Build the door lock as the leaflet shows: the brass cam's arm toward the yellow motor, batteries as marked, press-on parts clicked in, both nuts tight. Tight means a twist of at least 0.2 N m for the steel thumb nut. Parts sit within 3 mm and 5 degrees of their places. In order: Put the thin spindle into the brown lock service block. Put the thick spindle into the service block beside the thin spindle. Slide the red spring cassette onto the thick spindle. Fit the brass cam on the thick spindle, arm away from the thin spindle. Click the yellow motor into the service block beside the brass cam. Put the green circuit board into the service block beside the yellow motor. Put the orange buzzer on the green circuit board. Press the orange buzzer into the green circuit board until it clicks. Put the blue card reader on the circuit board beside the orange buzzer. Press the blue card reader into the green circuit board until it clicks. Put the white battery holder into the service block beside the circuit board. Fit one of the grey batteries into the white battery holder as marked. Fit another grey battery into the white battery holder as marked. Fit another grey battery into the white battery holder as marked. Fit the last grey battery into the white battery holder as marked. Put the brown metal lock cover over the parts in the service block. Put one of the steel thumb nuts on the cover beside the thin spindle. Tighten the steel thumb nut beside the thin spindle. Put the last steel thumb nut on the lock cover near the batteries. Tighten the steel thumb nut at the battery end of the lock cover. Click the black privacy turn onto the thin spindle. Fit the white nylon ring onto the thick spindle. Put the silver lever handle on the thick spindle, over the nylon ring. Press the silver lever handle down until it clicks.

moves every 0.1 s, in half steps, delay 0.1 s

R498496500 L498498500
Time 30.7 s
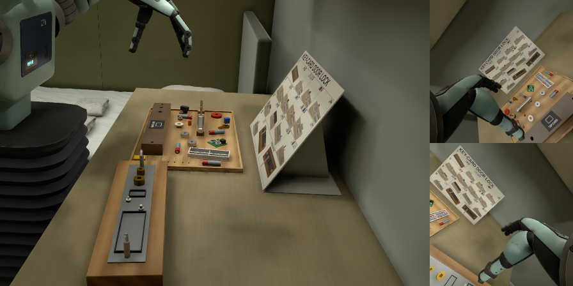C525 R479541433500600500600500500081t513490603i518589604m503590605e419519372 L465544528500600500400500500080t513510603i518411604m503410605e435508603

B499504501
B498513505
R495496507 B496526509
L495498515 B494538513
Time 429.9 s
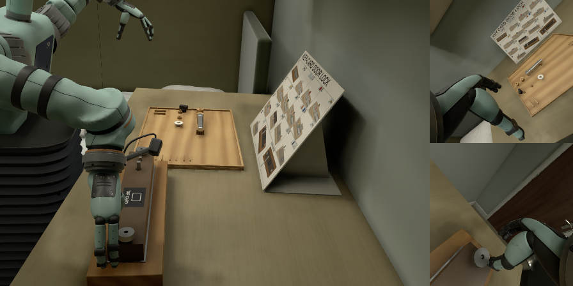C525 R470604369501600500509500400053t508508604i520573605m505574605e397541404 L440562575500600500401500488080t513510603i518411604m503410605e398515645

R537498498t503495500
R529496480t506499500
R514496466t508503501
R496496461t505506501
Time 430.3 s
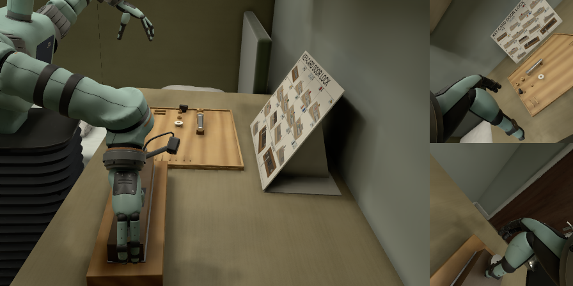C525 R478604368500600500509500400063t511498604i520573605m505574605e404541406 L441562575500600500401500488080t513510603i518411604m503410605e398515645

R474496466t502507500
R460494482t499506500
R454494500t494506500
R463496521t491502500
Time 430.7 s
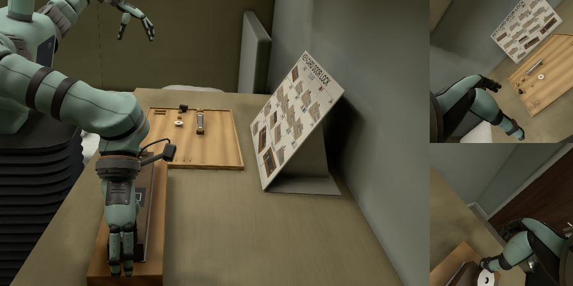C525 R473604363500600500508500400054t520507604i520573605m505574605e398541404 L441562574500600500401500488080t513510603i518411604m503410605e398515645

R478496537t492498500
R501496540t494495500
R520496534t498495500
R523498524t501496500
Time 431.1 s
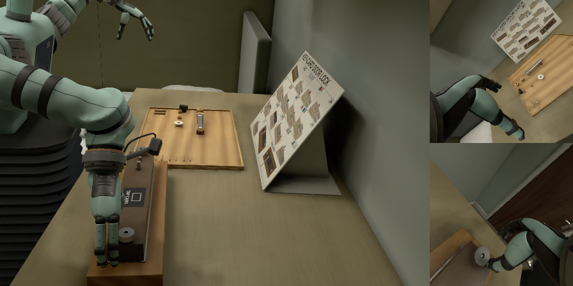C525 R470604369501600500509500400054t508507604i520573605m505574605e397541404 L440562575500600500401500488080t513510603i518411604m503410605e398515645

R512496517t504497500
R499496511t504499500
Rt503500500
hold
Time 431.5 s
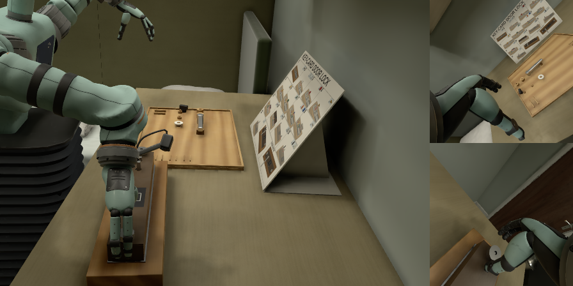C525 R473604373500600500509500400058t512503604i520573605m505574605e398541404 L440562574500600500401500488080t513510603i518411604m503410605e398515645

hold
Rt500501500
hold
hold
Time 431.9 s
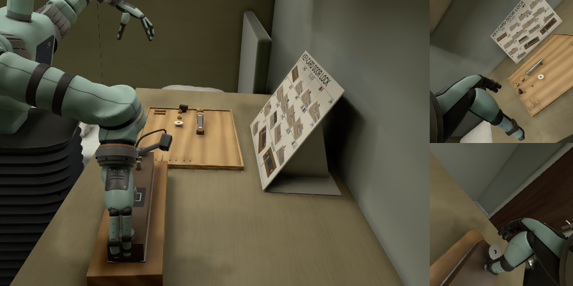C525 R473604373500600500509500400057t513504604i520573605m505574605e398541404 L440562575500600500401500488080t513510603i518411604m503410605e398515645

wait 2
R497496499
R503496495
R515496489
R528496482
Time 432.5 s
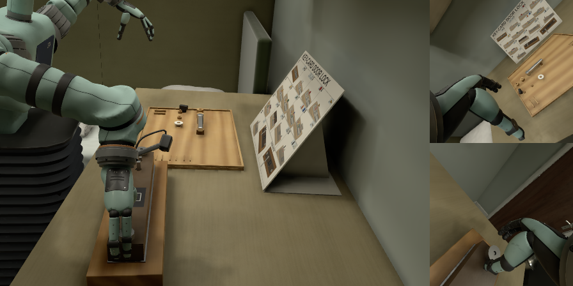C525 R474604371500600500509500400057t512504604i520573605m505574605e400541405 L440562575500600500401500488080t513510603i518411604m503410605e398515645

R523496469
R506496460t501504501
R484496465t500504501
R467496475
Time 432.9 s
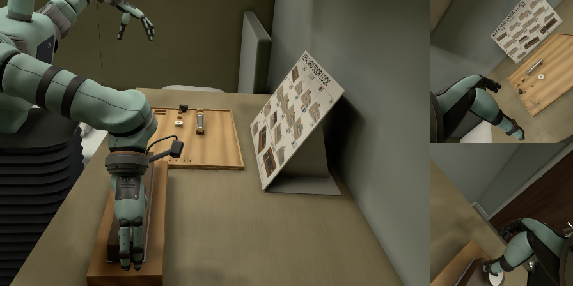C525 R478604365500600501509501400058t514503605i520573605m505574605e403541406 L441562575500600500401500488080t513510603i518411604m503410605e398515644

R458494495t498502500
R459494516t498500500
R473494532
R492496539t499498500
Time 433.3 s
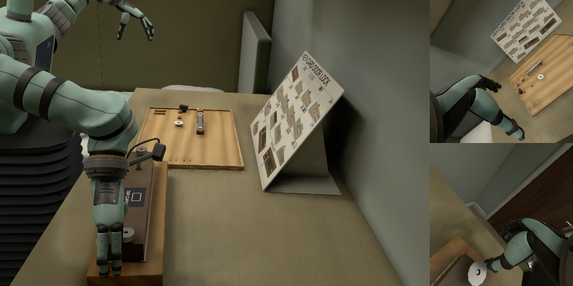C525 R470604364501600500509500400055t513506605i520573605m505574605e395541404 L440562574500600500401500488080t513510603i518411604m503410605e398515645

R512498536
R528498529t501498499
R537496509t503499499
R537496490
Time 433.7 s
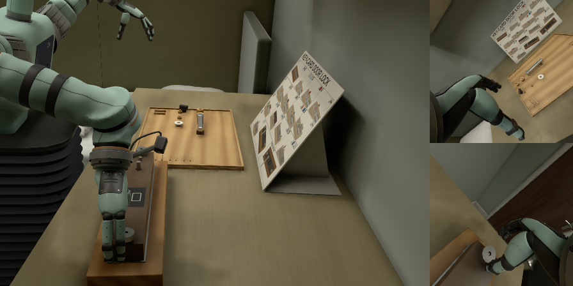C525 R473604371500600500509500400059t509502604i520573605m505574605e400541405 L440562575500600500401500488080t513510603i518411604m503410605e398515645

R525496473t506503501
R508494460t504504500
R484496463t501504500
R467496475
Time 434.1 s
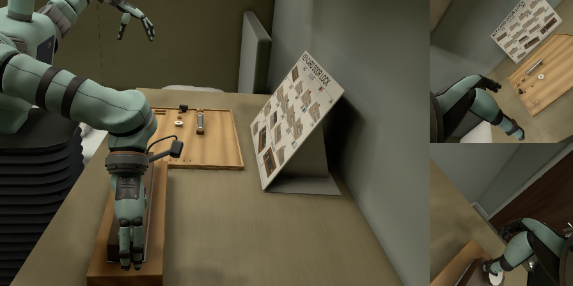C525 R478604364500600501509501400057t515504604i520573605m505574605e403541405 L441562575500600500401500488080t513510603i518411604m503410605e398515644

R458494495t497501500
R461494515t497499500
R475494532
R490496541
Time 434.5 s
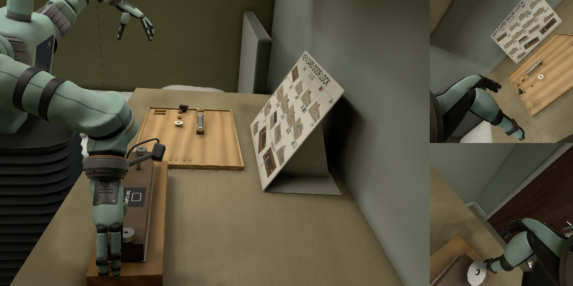C525 R470604364501600500509500400055t513506604i520573605m505574605e395541404 L440562575500600500401500488080t513510603i518411604m503410605e398515645

R511496539
R528496529
R537496509t502499501
R539496489
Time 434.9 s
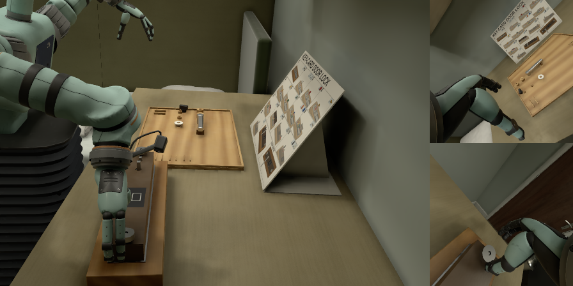C525 R473604371500600500509500400059t509503604i520573605m505574605e400541405 L440562575500600500401500488080t513510603i518411604m503410605e398515645

R524498471t503503501
R506498460t502504500
R484496463t500503500
R467494475t499502500
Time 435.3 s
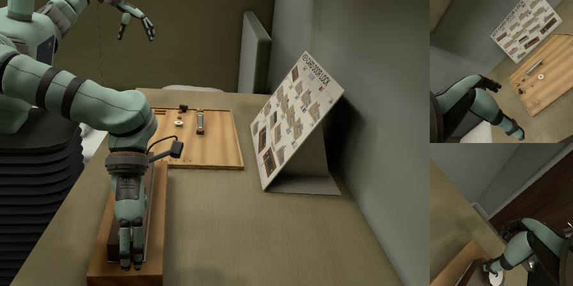C525 R478604364500600501509501400057t514504605i520573605m505574605e403542405 L441562574500600500401500488080t513510603i518411604m503410605e398515644

R458494495
R459494516t498500500
R473496532
R490496541t499498500
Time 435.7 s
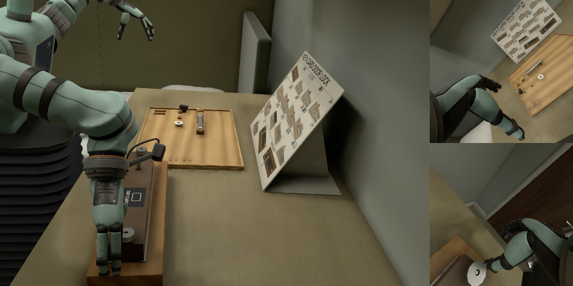C525 R470604364501600500509500400056t513506605i520573605m505574605e395541404 L440562575500600500401500488080t513510603i518411604m503410605e398515645

R513496538
R528496529
R537496509t503499500
R537496490
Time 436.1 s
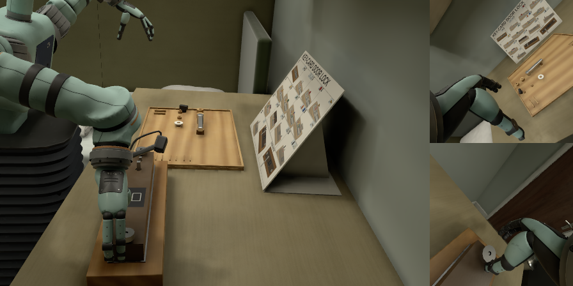C525 R473604371500600500509500400059t510502605i520573605m505574605e400541405 L440562575500600500401500488080t513510603i518411604m503410605e398515645

R524496471t503503500
R506496460
R482496464t500503500
R467496475t499501500
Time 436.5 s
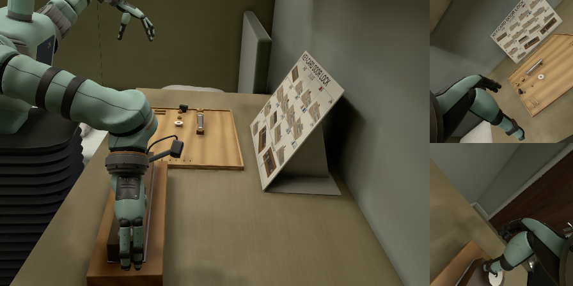C525 R478604364500600501509501400057t515504605i520573605m505574605e403542405 L441562574500600500401500488080t513510603i518411604m503410605e398515644

R458494495
R459494516t497500500
R473496532
R490496541
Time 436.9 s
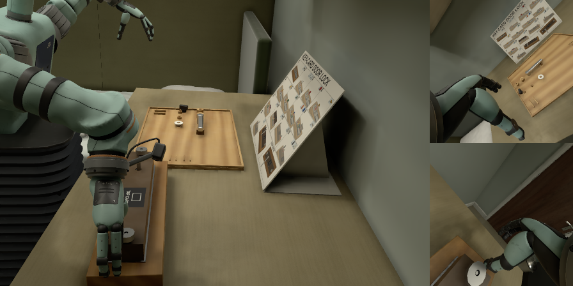C525 R470604364501600500509500400055t513506605i520573605m505574605e395540404 L440562574500600500401500488080t513510603i518411604m503410605e398515645

R511496539
R528496529
R537498509t502499500
R539498489
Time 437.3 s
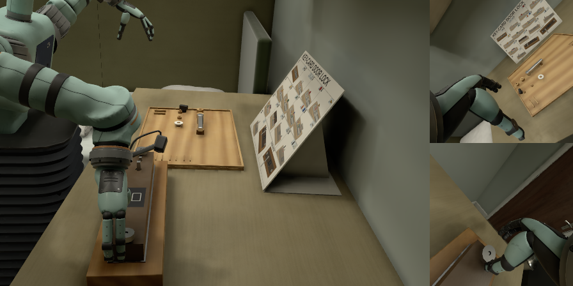C525 R473604371500600500509500400059t510503604i520573605m505574605e400541405 L440562575500600500401500488080t513510603i518411604m503410605e398515645

R524496471t503502500e538498513
R504496461t501504500e521496508
R484492463e497502499
R467496475
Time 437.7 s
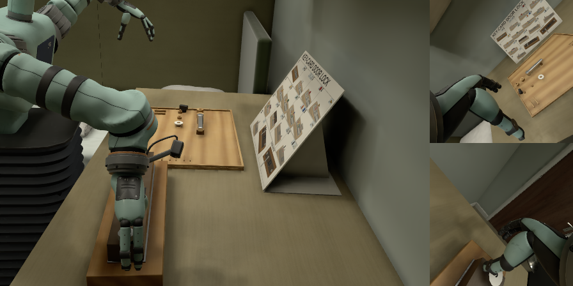C525 R478604364500600501509501400057t514504604i520573605m505574605e403541406 L441562575500600500401500488080t513510603i518411604m503410605e398515645

R458496495t496501500
R456494514
R471494533
R490496541
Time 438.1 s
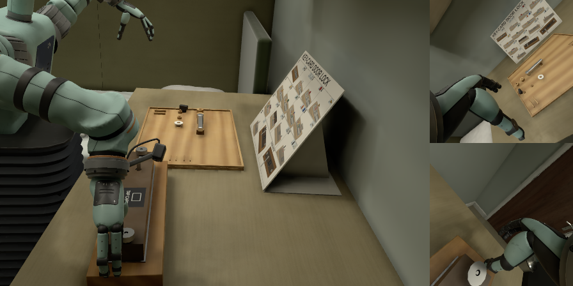C525 R470604364501600500509500400056t513506604i520573605m505574605e395541404 L440562574500600500401500488080t513510603i518411604m503410605e398515645

R513498538t500499500
R528498529
R537496509
R539496489t504501501
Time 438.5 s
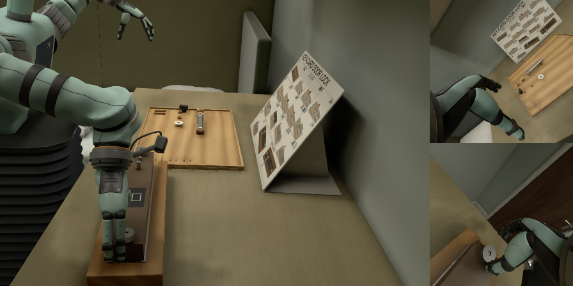C525 R473604371500600500509500400058t510503604i520573605m505574605e400541405 L440562575500600500401500488080t513510603i518411604m503410605e398515645

R524496471
R506496460t502504501
R484494463t501504500
R465494476t500503500
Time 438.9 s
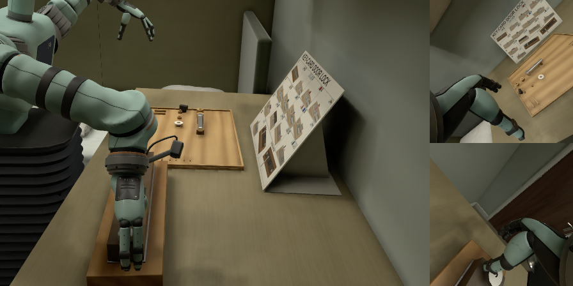C525 R478604364500600501509501400057t514504605i520573605m505574605e403542405 L441562574500600500401500488080t513510603i518411604m503410605e398515644

R459494497t499500500
R461496515
R473496532t498498500
R490496541
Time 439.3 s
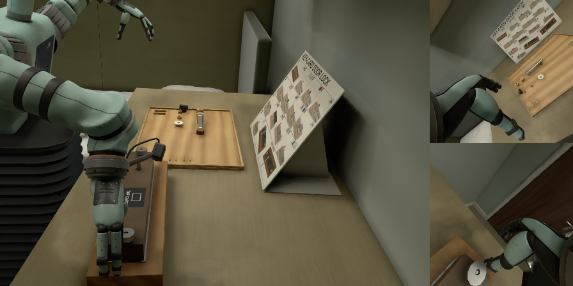C525 R470604364501600500509500400055t513506605i520573605m505574605e395541404 L440562575500600500401500488080t513510603i518411604m503410605e398515645

R512496542t500498499
R526496540
R518496534
R503496528
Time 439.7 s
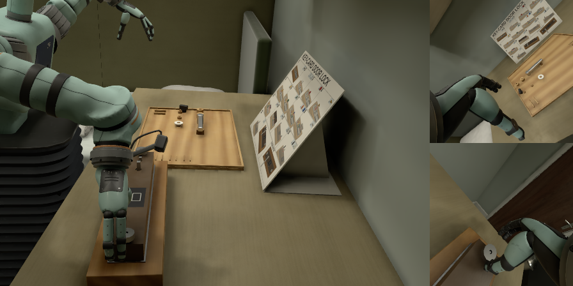C525 R473604373500600500509500400057t512504604i520573605m505574605e398541404 L440562575500600500401500488080t513510603i518411604m503410605e398515645

R497494516
Rt500501500
hold
hold
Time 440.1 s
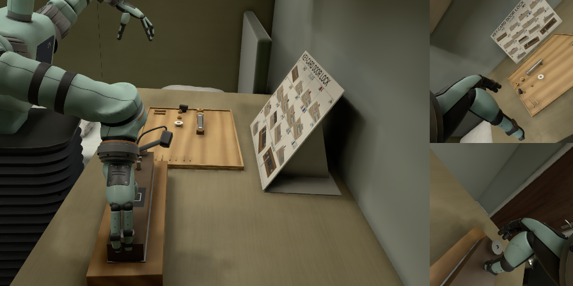C525 R473604376500600500509500400057t513504604i520573605m505574605e397541404 L440562575500600500401500488080t513510603i518411604m503410605e398515645

R497496503501500483500t500504500i500497500m501497500
R493494504503500465500t500507500i500495500m501492500
R486494502506500448500i500495500m500490500
R485494501506500435500t500506500i500495500m500495500e413510491
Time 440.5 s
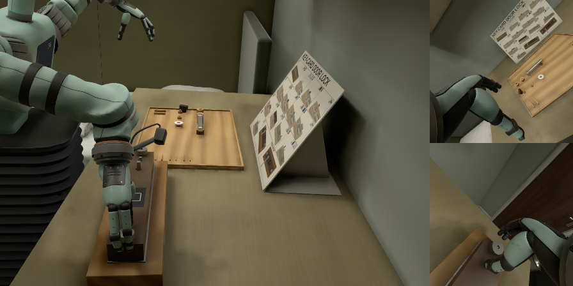C525 R473604376518598501509500400048t513509604i520570605m506569605e387540403 L441562575500600500401500488080t513510603i518411604m503410605e398515645

R489494504505500437500t500504500i500495500m500496500
R491498505505500450500t500504500i500495500
R495502504505500469500i499499500m500497499
R497502503503500484500t500501500i500498500m500499500
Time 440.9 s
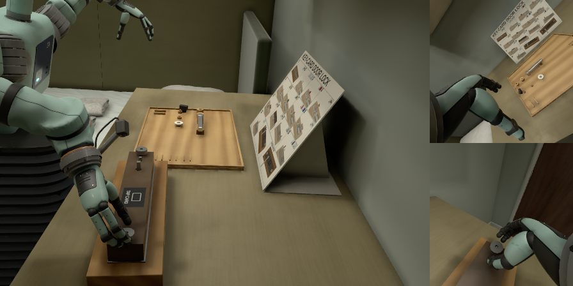C525 R472603376556582505509500400037t513514604i520564605m506564605e375543402 L440562575500600500401500488080t513510603i518411604m503410605e398515645

R497500503502500493500t500502500i500498500m500498500
Rt500507499i500495499m500496499
R496496501t500501500i499500500m500501500
Ri500501500
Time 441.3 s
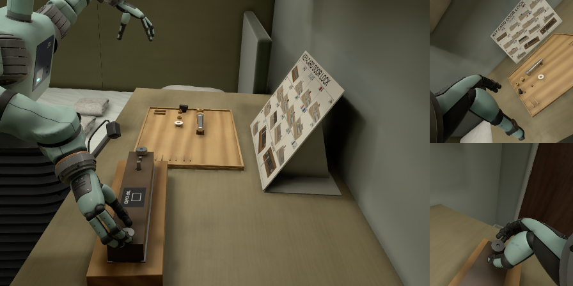C525 R472604377560580506509501400030t513518604i520561605m506561605e374543402 L440562575500600500401500488080t513510603i518411604m503410605e398515645

hold
hold
hold
R497498499t500505500i500495500m500494500
R497500499t500510500i500489500m500489500
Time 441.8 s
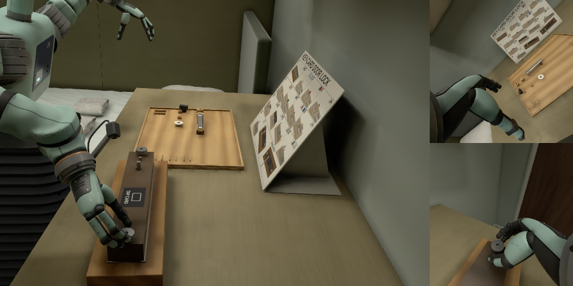C525 R472604376560580506509501400034t513516604i520563605m506563605e374543402 L440562575500600500401500488080t513510603i518411604m503410605e398515645

R498498501498500501500t500504500i500499500m500498500
R498496501t501513497i499495499m499495498
Rt502523492i498490497m499490495
Rt503529487i498486495m499486493
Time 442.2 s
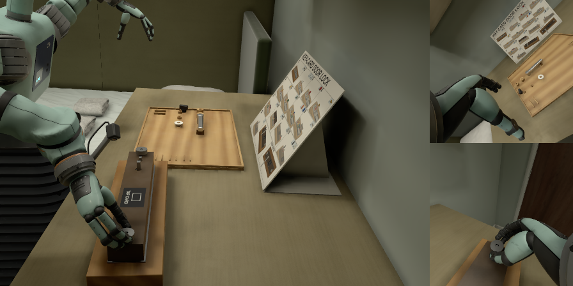C525 R472604376560580505509500400021t513524604i520557605m505558605e374543402 L440562574500600500401500488080t513510603i518411604m503410605e398515645

Rm500487494
Rt504529486i498483494m500485494
Rt504529487m500485495
hold
R499496503499502498500t504530486i498484495
R499496503499516498500
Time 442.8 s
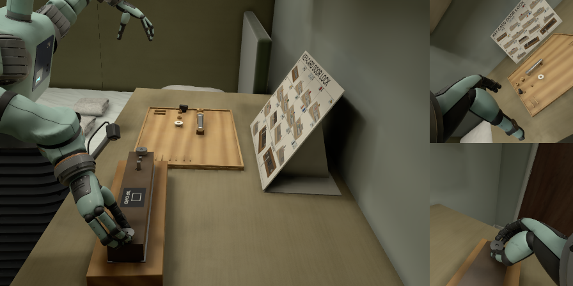C525 R472604376560580505508500400018t513525604i520556605m505555604e374543402 L440562575500600500401500488080t513510603i518411604m503410605e398515644

R499496504500530500500
R500496506500536500500
R499496504500538500500
R501498504500538500500
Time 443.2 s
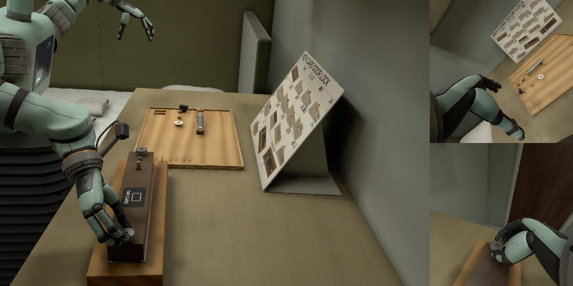C525 R472604376560580491486500401018t511525603i520555605m505556605e381542402 L440562575500600500401500488080t513510603i518411604m503410605e398515644

R501498504500538500500
R499498504500538500500
R501500502500538500500t509529486i498490496m499483492
R501500502502538499500
